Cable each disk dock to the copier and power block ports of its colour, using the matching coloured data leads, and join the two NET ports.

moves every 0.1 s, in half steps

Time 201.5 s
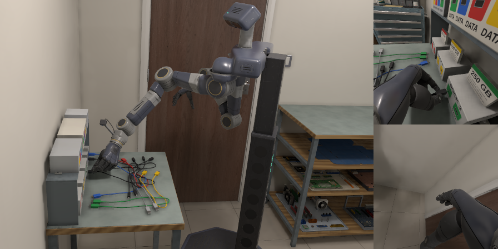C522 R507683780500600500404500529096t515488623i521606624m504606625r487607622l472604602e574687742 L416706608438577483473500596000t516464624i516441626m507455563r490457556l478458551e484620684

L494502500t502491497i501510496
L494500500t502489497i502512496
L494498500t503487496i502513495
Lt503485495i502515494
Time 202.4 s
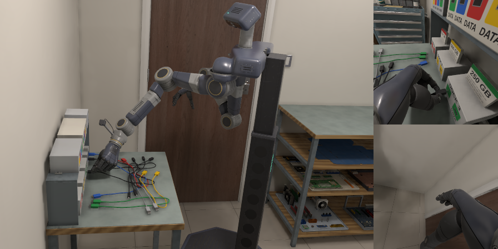C522 R507683780500600500404500529096t515488623i521606624m504606625r487607622l472604602e574687742 L415707608438577483473500596000t515463624i516442625m507455563r490457556l478458551e484621684

L489500500i507533482
L489500500
L489500500
L487500500
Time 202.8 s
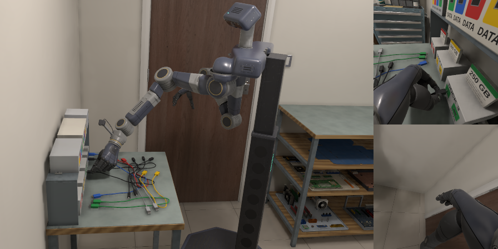C522 R507683780500600500404500529096t515488623i521606624m504606625r487607622l472604602e574687742 L415707608438577483473500596000t515462624i516442625m507455563r490457556l478458551e484621683

L485500501
hold
hold
L485500501t508467483i508536480
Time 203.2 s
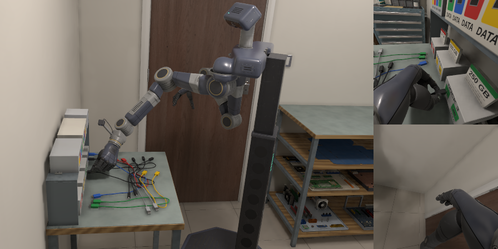C522 R507683780500600500404500529096t515488623i521606624m504606625r487607622l472604602e574687742 L414707607439577482473500596000t514462624i516442625m507455563r490457556l478458551e483621683

L485498501t508465481i508537478
L485500501t509465481
L484504503
L484506503
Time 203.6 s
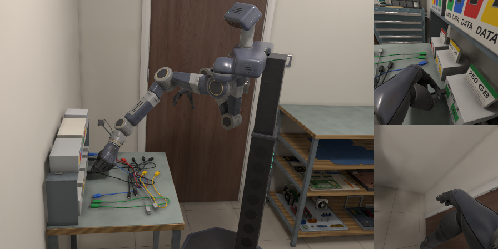C522 R507683780500600500404500529096t515488623i521606624m504606625r487607622l472604602e574687742 L414707607439577482472500596000t514461623i516441625m507455563r490457556l478458551e483621682

L484504503
L484500503
hold
L482498502
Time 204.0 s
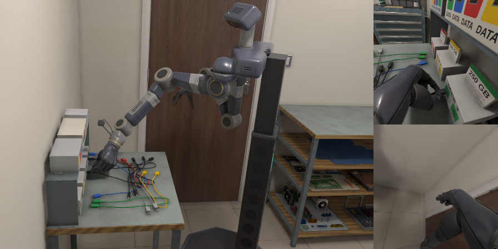C522 R507683780500600500404500529096t515488623i521606624m504606625r487607622l472604602e574687742 L414707607439577482472500596000t514461623i516441625m507455563r490457556l478458551e483621682

hold
L484500503
hold
Lt508473487i506530485
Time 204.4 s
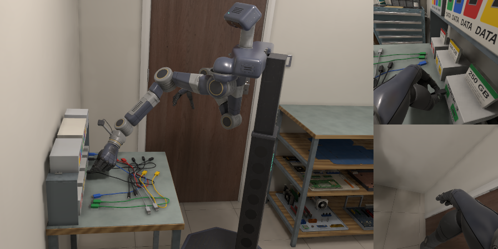C522 R507683780500600500404500529096t515488623i521606624m504606625r487607622l472604602e574687742 L414707607439577482472500596000t514461623i516441625m507455563r490457556l478458551e483621682

L493500502t503490497i502511497
L502500501500502504500t500501500i500499500
L506504500498502512500t500502500i500498500
L510506502494502521500t500503500i500497500
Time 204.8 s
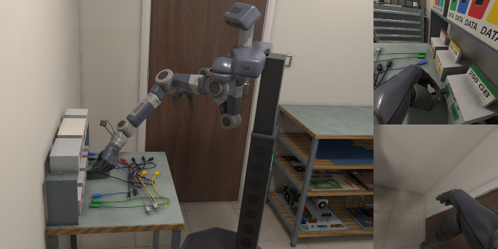C522 R506683780500600500404500529096t515488623i521606624m504606625r487607622l472604602e574687742 L414707608434573482474500596002t514464624i516438626m507455563r490457556l478458551e485623685

L516506502493500525500t500504500i500497500
L519504501493500525500
L519504501493500525500t500503500i499499499m500500501r500500501l500500501
L516504502494500523500t500503500m500501505r500500503l500502504
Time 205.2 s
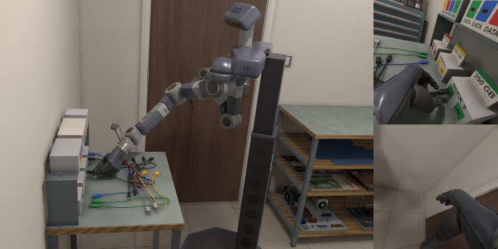C522 R507683780500600500404500529096t515488623i521606624m504606625r487607622l472604602e574687742 L417708608421558479474500597006t514467624i515436625m507455563r490457557l478458551e497640691

L510502502496500516500m500501504r500501503l500501503
Lm500501508r500502506l501502505
Li500501500m500500505r500501504l501500503
Lr500500504l500500503
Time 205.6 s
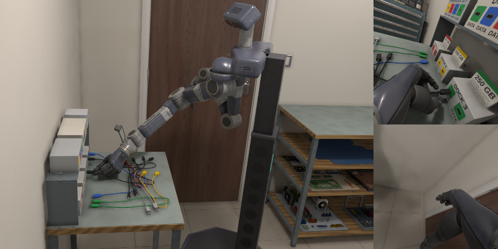C522 R506683780500600500404500529096t515488623i521606624m504606625r487607622l472604602e574687742 L418708608419554478474500596008t514469624i515436625m507457571r490459562l478460556e502646692

Lm499500502r500500502l500500502
Lt501497501i501504501m499500504r500501504l501501503
L501498498500496500500r500501503l501501502
L498498499500494500500t501496500i501505500
Lt500495500i500507500
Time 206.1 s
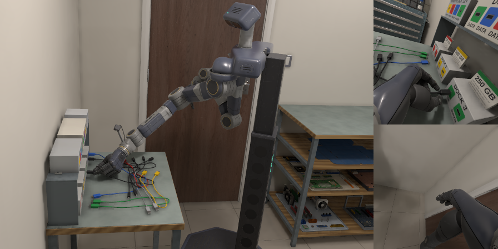C522 R507683780500600500404500529096t515488623i521606624m504606625r487607622l472604602e574687742 L418708608419554476471500596003t515466625i516440626m506457575r490460566l479461559e502645692

Lt500495500i500507500
Lt500496500i500501499
L502500501500502500500t500495500
L500500500500504500500t501494498i502510497m500500499r500500499
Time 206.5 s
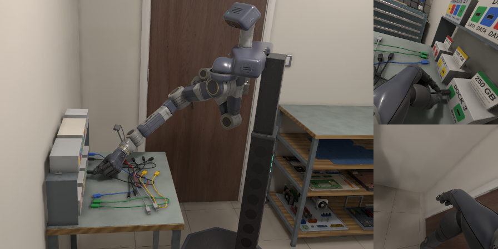C522 R507683780500600500404500529096t515488623i521606624m504606625r487607622l472604602e574687742 L418708608419554476472500596000t515462625i516443626m506457575r490460566l479461559e502645692

L501498498500506500500t501493497i502513497m500500497r500500498l500500498
Lr500500497
Lt501492497i502513496m500500497r500500497l501500497
L498500499t501490497i502513496m501500497r500500497
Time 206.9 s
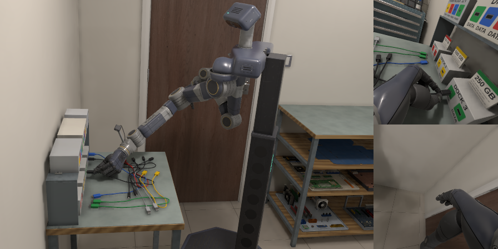C522 R507683780500600500404500529096t515488623i521606624m504606625r487607622l472604602e574687742 L418708608419554478474500597000t515462624i517446626m506456572r490460563l479461557e502646692

Lt501489496i502514495m501500497r500500497l501499498
Lt501487496i502514495m500500497l500499498
L495498502t502486495i503516494m500500497r500499498
L494498504t502485495i503517494r500499498l500499498
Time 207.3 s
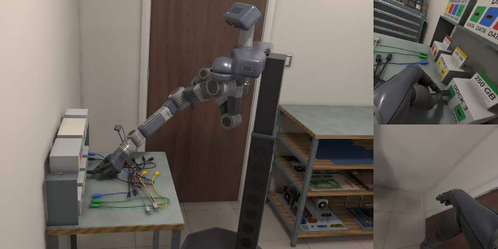C522 R507683780500600500404500529096t515488623i521606624m504606625r487607622l472604602e574687742 L418708608419554478474500597000t515462624i516447626m506456568r490460561l479460555e502646692

L490500505t502484495i503518493m500499498r500499498
L485500505t501482494i502519492m500499498r500499498l500499498
L483500506t502479493i503520491m500499498r500499498
L481500506t502478492i503521491m500500498
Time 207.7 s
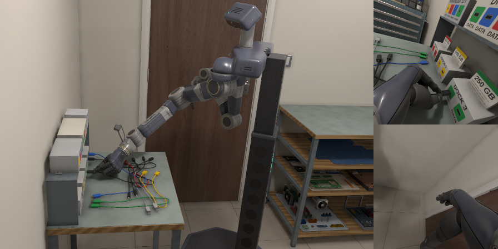C522 R507683780500600500404500529096t515488623i521606624m504606625r487607622l472604602e574687742 L418708608419554477473500596000t514462625i517448626m506455565r490458558l478459553e502645692

L479502505t503477491i504523489m500500498r500499498l500499499
L479504505
L477502504
L477500504
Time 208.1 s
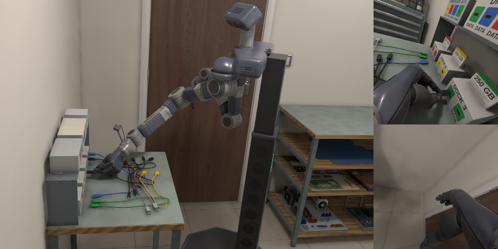C522 R507683780500600500404500529096t515488623i521606624m504606625r487607622l472604602e574687742 L417708608419554477472500596000t514461624i516447626m506455563r490458557l478458552e501645691

hold
hold
L482504508
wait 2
L483502505
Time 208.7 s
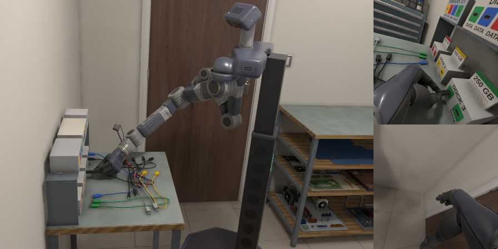C522 R507683780500600500404500529096t515488623i521606624m504606625r487607622l472604602e574687742 L417708608419554477472501596000t514461624i517447626m506455563r490458556l478458552e501645691

L485500505
L483500505
L481500506
L478502507
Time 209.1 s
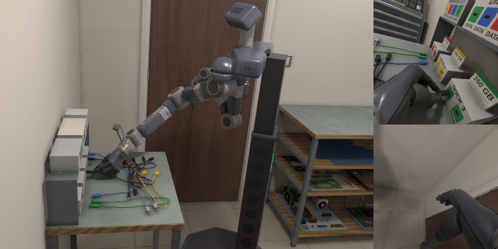C522 R507683780500600500404500529096t515488623i521606624m504606625r487607622l472604602e574687742 L417707608419554477473500596000t513461624i517447626m506455563r490458556l478458552e501645691

L478504509
L478502509
L476500506
hold
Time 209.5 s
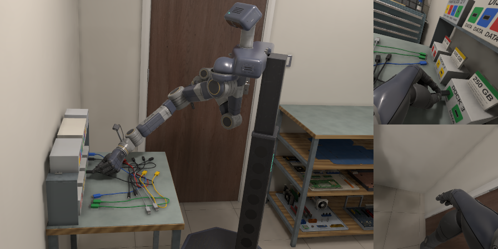C522 R507683780500600500404500529096t515488623i521606624m504606625r487607622l472604602e574687742 L417707608419554476472501596000t513461624i517447626m506455563r490458556l478458552e500645691

L478504509
hold
hold
L490502503t504482493i504522491
L503498499t503493497i501509496m500501504r500501503l500500501
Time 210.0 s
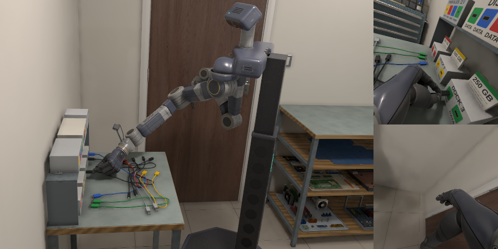C522 R507683780500600500404500529096t515488623i521606624m504606625r487607622l472604602e574687742 L417707608419554477473500596000t513460624i516447626m506455563r490458556l478458552e501645691

L516490502t502506500i499494499m500502508r500501504l501502504
L534478506t502510500i499488499m500500507r500502508l501503507
L555462501501502496500t501512500i499486499m500500503
L567454491503504492500t500508500i499491500m500500502l500501504
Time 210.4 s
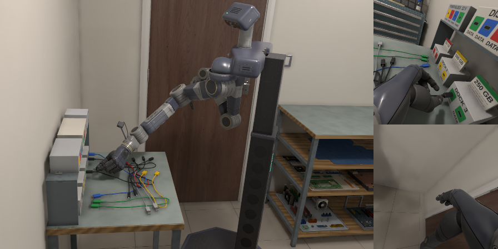C522 R506683780500600500404500529096t515488623i521606624m504606625r487607622l472604602e574687742 L423703608419555479475500597007t515469624i516438625m507456571r490460564l479461558e504641696

L570454470502506490500t500503500m500500502r500500502
L569460446502508488500i500500501
L555474424502506488500m500500502
L542486409502506488500i500501500m500500502
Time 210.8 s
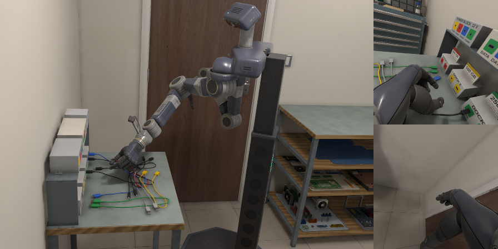C522 R507683780500600500404500529096t515488623i521606624m504606625r487607622l472604602e574687742 L436695600423561484479500598012t515472624i515434625m507457572r490460566l478461559e500633697

L532496401502506488500
L525502396502506488500
L518508398502506488500
L513514402502506488500
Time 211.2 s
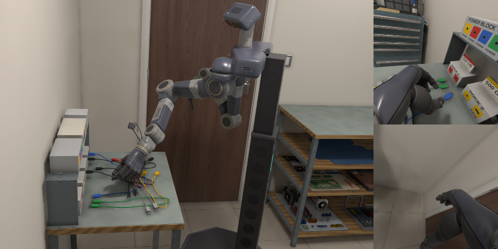C522 R506683780500600500404500529096t515488623i521606624m504606625r487607622l472604602e574687742 L443695576429570489484500599011t515472624i515435625m507457574r490460566l478461559e486636680

L497526422502506490500
L480536444502506490500
L473536469500506489500
L476526489498504493500
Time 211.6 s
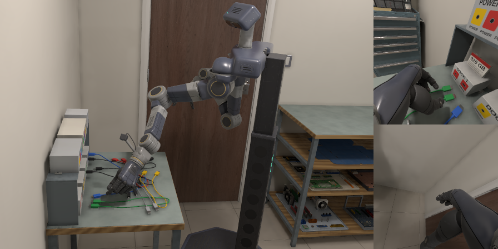C522 R506683780500600500404500529096t515488623i521606624m504606625r487607622l472604602e574687742 L440703562435576493490500599011t515472624i515435625m507457574r490460566l478461559e479639664

L487514501
L497502501501500498500
hold
hold
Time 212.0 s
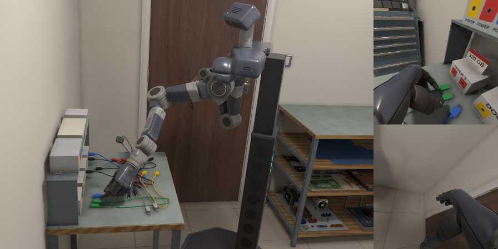C522 R506683780500600500404500529096t515488623i521606624m504606625r487607622l472604602e574687742 L438705562436577494490500600011t515472624i515435625m507457574r490460566l478461559e478638663

hold
hold
L501498503
hold
hold
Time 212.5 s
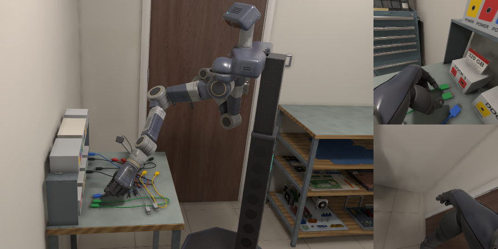C522 R506683780500600500404500529096t515488623i521606624m504606625r487607622l472604602e574687742 L438705562436577494490500600011t515472624i515435625m507457574r490460566l478461559e478638663

hold
L487506500
L474514501
L473524499499498502500
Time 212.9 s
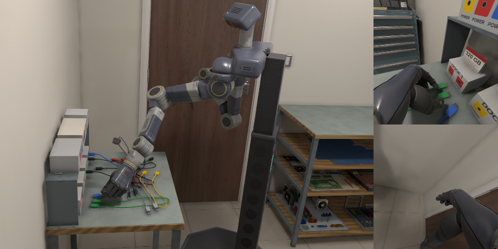C522 R506683780500600500404500529096t515488623i521606624m504606625r487607622l472604602e574687742 L434707562436577494490500600011t515472624i515435625m507457574r490460566l478461559e478638662

L477532498
L488530498
L498522499
L502512501
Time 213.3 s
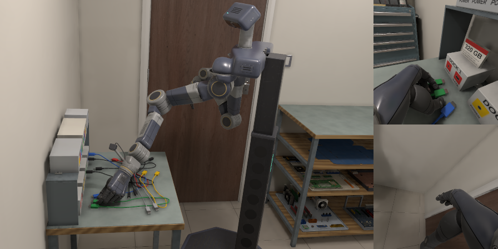C522 R506683780500600500404500529096t515488623i521606624m504606625r487607622l472604602e574687742 L431713562436576493490500599010t515472624i516436625m507457574r490460566l478461559e479642660

hold
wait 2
Lt499496500i500503500
hold
hold
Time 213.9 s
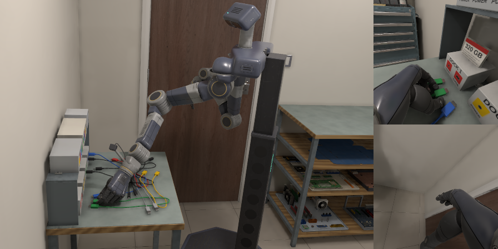C522 R507683780500600500404500529096t515488623i521606624m504606625r487607622l472604602e574687742 L431713562436576493490500599009t516471624i516438625m507457574r490460566l478461559e479642660

Lt499495500i500503501
Lt499495500i500503501
Lt499494500i500504500
Lt499496499
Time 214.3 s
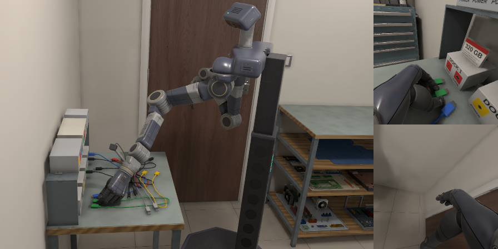C522 R507683780500600500404500529096t515488623i521606624m504606625r487607622l472604602e574687742 L431713562436576493490500599006t516469625i515440626m507457574r490460566l478461559e479642660

Lt499492497i501507497m500500499r500500499l501500499
Lt500488496i502511496m500500497r500500497l501500497
hold
Lm500500497r500500497
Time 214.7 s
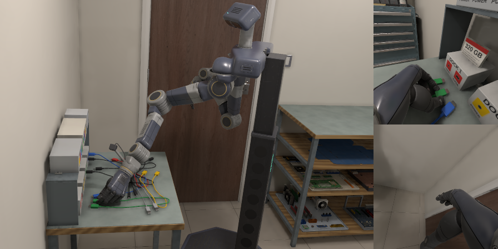C522 R506683780500600500404500529096t515488623i521606624m504606625r487607622l472604602e574687742 L431713562436576493490500599005t516469625i516441625m507456571r490460563l479461556e479642660

Lm500500497r500500497l501500498
Lm500500497l501499498
Lm500500497r500500497l500499498
Lm500500497r500500497l500500498
L503494499t500482494i502515495m500500497l500500498
L506486500t501477492i503520492m500500497r500499498l500499498
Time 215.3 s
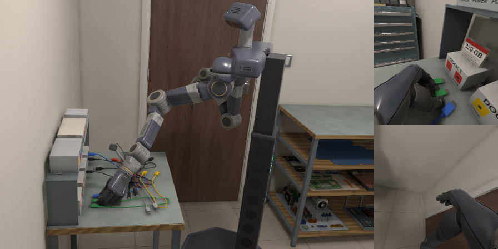C522 R506683780500600500404500529096t515488623i521606624m504606625r487607622l472604602e574687742 L432713562436576493490500599004t516468624i516441625m507456567r491460559l479460553e479642660

L508472503t501484495i502515495m500500497
L511456506t502490497i502510497r499499499l500499499
L516442508m500499498r499499499l500499499
L520430509
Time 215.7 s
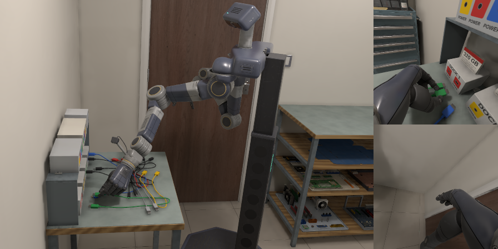C522 R506683780500600500404500529096t515488623i521606624m504606625r487607622l472604602e574687742 L434704563436576493489500599004t516467624i516440626m507456564r490459557l479459552e477636663

L518428521500498500500t501490497r500499499l500499499
L516432538
L513448556500498500500t501489497i501512496r500499499
L508468571500496500500t502487496i502514495r500499499
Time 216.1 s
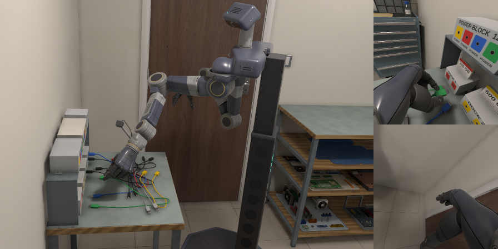C522 R506683780500600500404500529096t515488623i521606624m504606625r487607622l472604602e574687742 L437690571436576492488500599005t516468624i516440626m507455563r490458556l478458551e478623672

L503484580t502484495i503516494
L501494584500498500500t502482494i503518493
L501500584500496500500t501489497i501511496
L499502583t501490497i501510497
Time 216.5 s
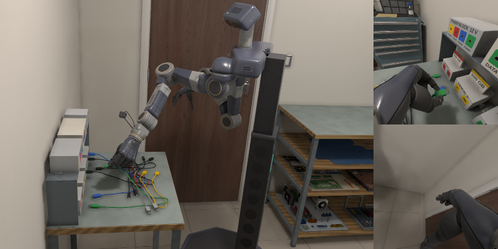C522 R506683780500600500404500529096t515488623i521606624m504606625r487607622l472604602e574687742 L437688590436576490485500599004t516467624i516441625m507455563r490457556l478458551e486614687

L497502582500498500500
L497502582502496501500
L497504582
L494510581501498498500
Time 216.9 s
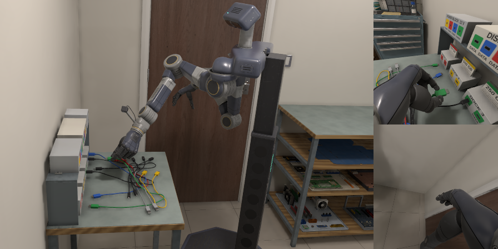C522 R506683780500600500404500529096t515488623i521606624m504606625r487607622l472604602e574687742 L436689608436576489483500599005t516467624i516440626m507455563r490457556l478458551e494606696

L484522573
L471540555500496500500
L460552534
L451556512
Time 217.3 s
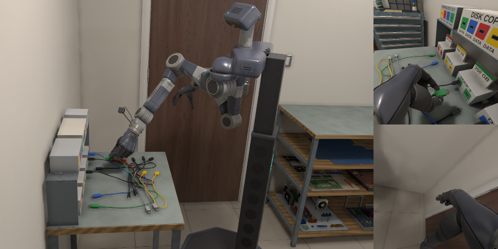C522 R507683780500600500404500529096t515488623i521606624m504606625r487607622l472604602e574687742 L430697621437577487481500598005t516467624i516440626m507455563r490457556l478458551e495607697

L446548497
L446534491t502489497i501512496
L455520490t502490497i501511496
L467510492
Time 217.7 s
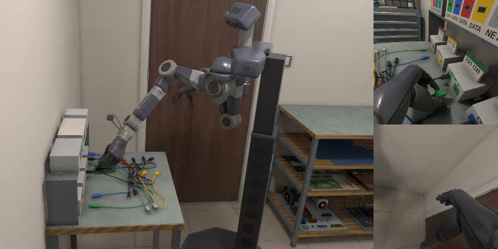C522 R506683780500600500404500529096t515488623i521606624m504606625r487607622l472604602e574687742 L418705620437577488481500598005t516467624i516440626m507455563r490457556l478458551e488614689

L481502495
L492500497
hold
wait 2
L503498499
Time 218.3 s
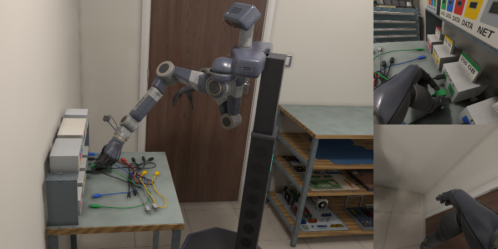C522 R507683780500600500404500529096t515488623i521606624m504606625r487607622l472604602e574687742 L415706620437577488481500598005t516468624i516441625m507455563r490457556l478458551e486614687

L503498497
hold
hold
hold
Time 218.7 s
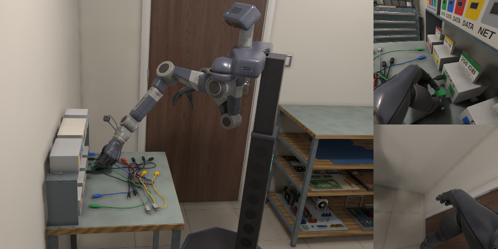C522 R506683780500600500404500529096t515488623i521606624m504606625r487607622l472604602e574687742 L415706619437577488481500598005t516468624i516441625m507455563r490457556l478458551e486614687

L496500499500498500500
L490500498i502509497
L490500498502498501500
L494500498t501491498i501509497
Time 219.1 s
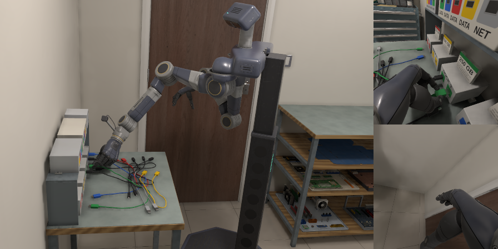C522 R506683780500600500404500529096t515488623i521606624m504606625r487607622l472604602e574687742 L413706619437577487479499598005t516467624i516440626m507455563r490457556l478458551e485614685

L496498499500500500500
L496498499t502491498
hold
L498500499t503490497i502510497
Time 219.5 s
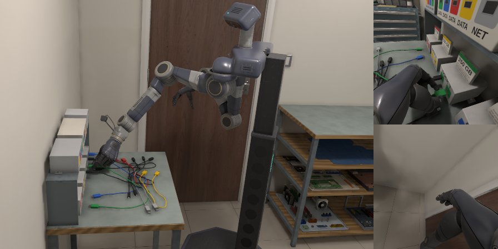C522 R507683780500600500404500529096t515488623i521606624m504606625r487607622l472604602e574687742 L413706619437577487480500598005t516468624i516440625m507455563r490457556l478458551e484614685

L496500499t503488496i502512496
L494500498t503486496i502514495
Lt503485495i503516494
Lt503483495i503517494
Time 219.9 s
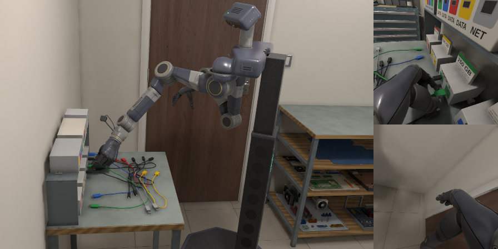C522 R507683780500600500404500529096t515488623i521606624m504606625r487607622l472604602e574687742 L412706619437577487479500598004t516467624i516441625m507455563r490457556l478458551e484614684

Lt503482494i503519493
hold
Lt504482494
Lt504479493i504522491
L496500500t505477492i505523490
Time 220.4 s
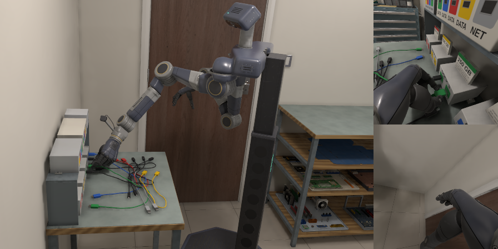C522 R507683780500600500404500529096t515488623i521606624m504606625r487607622l472604602e574687742 L412706619437577487479500598004t515467624i516441625m507455563r490457556l478458551e484614684

L493500502t505477491
L491500501i505524489
L489502500
L489502500i505524490
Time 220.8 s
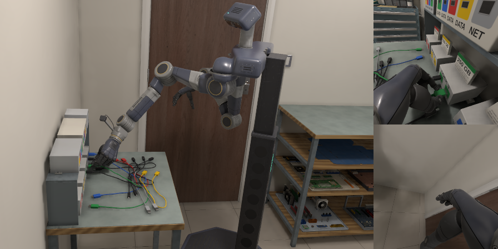C522 R507683780500600500404500529096t515488623i521606624m504606625r487607622l472604602e574687742 L412706619437577487479500598003t515466624i516441625m507455563r490457556l478458551e484614684

L489502500e502506501
hold
hold
hold
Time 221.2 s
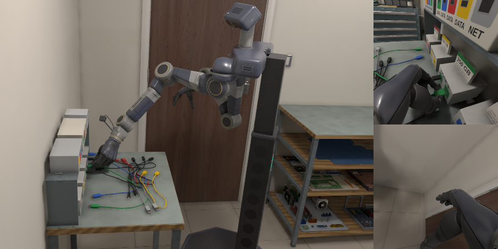C522 R507683780500600500404500529096t515488623i521606624m504606625r487607622l472604602e574687742 L412706619438577487479500598003t515466624i515440625m507455563r490457556l478458551e484615684

Lt506474490i506528487
L489504500t506473489i506529486
hold
L489504502
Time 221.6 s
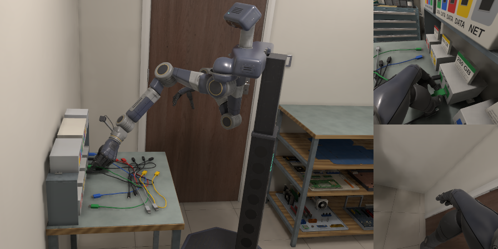C522 R507683780500600500404500529096t515488623i521606624m504606625r487607622l472604602e574687742 L412706619438577487479500598003t515466624i516441625m507455563r490457556l478458551e484615684

L487500501
L487498500
L487496500
L487496501
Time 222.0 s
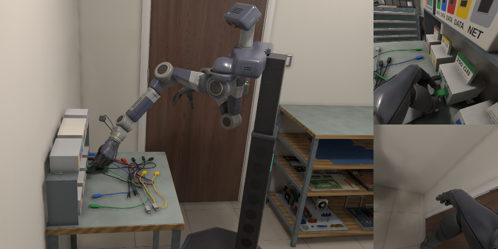C522 R507683780500600500404500529096t515488623i521606624m504606625r487607622l472604602e574687742 L411706619438577486479500598003t515466624i516441625m507455563r490457556l478458551e484615684

hold
L487502501
L487504501
hold
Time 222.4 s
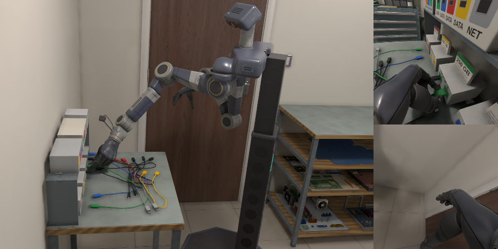C522 R507683780500600500404500529096t515488623i521606624m504606625r487607622l472604602e574687742 L411706619438577486479500598003t515466624i516441625m507455563r490457556l478458551e483615684

hold
Lt508472488
L489502502t506479492i504522491
L496500500t502493498i501508498
L501500498501502503500t500501500i500499500
